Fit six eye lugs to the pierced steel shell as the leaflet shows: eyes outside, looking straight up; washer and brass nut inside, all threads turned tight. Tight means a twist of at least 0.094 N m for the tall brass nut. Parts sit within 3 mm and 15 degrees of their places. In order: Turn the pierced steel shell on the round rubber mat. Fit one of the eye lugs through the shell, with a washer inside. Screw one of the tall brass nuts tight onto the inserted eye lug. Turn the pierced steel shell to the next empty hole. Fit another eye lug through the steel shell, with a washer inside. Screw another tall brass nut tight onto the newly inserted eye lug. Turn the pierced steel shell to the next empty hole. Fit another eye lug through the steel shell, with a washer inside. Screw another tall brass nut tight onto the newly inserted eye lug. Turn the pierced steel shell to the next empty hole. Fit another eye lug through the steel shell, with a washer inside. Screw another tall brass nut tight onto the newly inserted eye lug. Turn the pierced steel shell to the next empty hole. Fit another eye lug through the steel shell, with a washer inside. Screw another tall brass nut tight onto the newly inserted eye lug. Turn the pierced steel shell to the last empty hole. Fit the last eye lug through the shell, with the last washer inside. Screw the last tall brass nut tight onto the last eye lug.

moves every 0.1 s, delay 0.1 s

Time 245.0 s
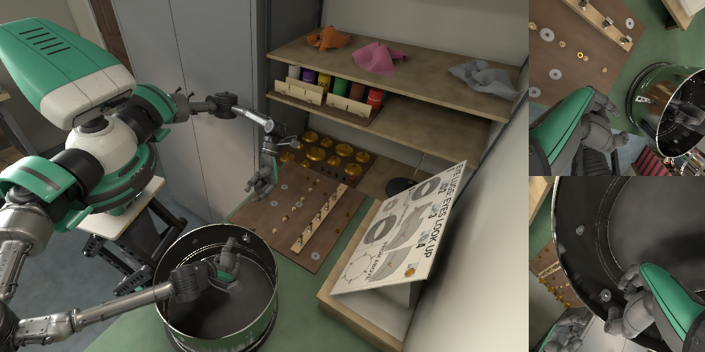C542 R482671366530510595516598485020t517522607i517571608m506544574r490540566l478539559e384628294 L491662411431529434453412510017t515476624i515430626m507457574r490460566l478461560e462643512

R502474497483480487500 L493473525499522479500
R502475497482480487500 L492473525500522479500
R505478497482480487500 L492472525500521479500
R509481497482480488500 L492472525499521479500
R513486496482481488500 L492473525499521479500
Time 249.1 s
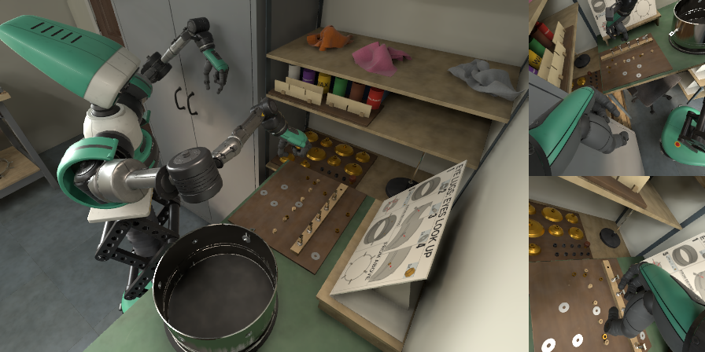C542 R525656450500600500599500516020t517522607i517571608m506544574r490540566l478539559e465603366 L450626516477596483409485539017t515475624i515430626m507457574r490460566l478461560e381626566

B504507527
hold
hold
hold
hold
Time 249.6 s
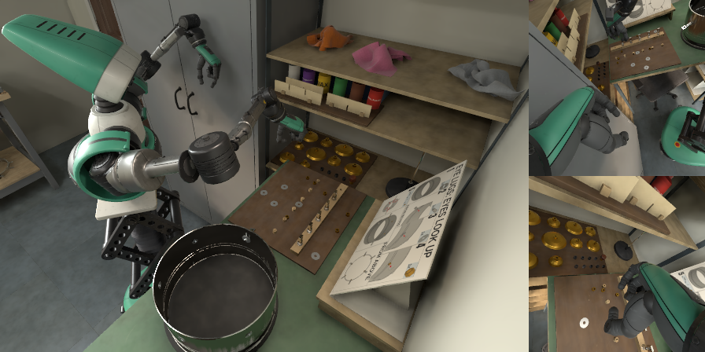C542 R524656466500600500597500525020t517522607i517571608m506544574r490540566l478539559e472603378 L444626525478596482406485531017t515475624i515430626m507457574r490460566l478461560e370626570

hold
R504504502
R509510502
R516518502
R521525504500499500500
